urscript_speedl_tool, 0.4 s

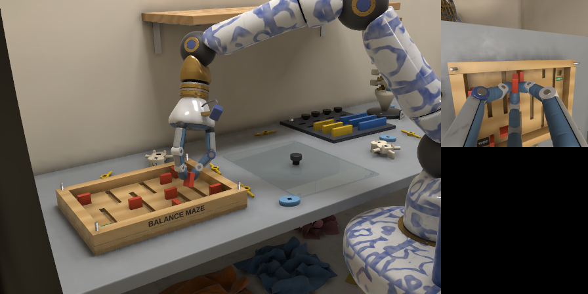R -77 345 881, -11 92 -39, -99 -13 -3, 5, tips 0 -11 146, 10 7 146, -7 4 146. Base. Camera 433, -1 32 95, 100 3 0

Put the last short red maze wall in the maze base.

speedl(in_tool([0.000, 0.000, 0.000, 0.00, 0.00, 0.00]), a=5)
rq_move(255)
set_thumb([0.000, 0.000, 0.000])
set_index([0.000, 0.000, 0.000])
set_middle([0.000, 0.000, 0.000])
set_base([0.000, 0.169, 0.003])
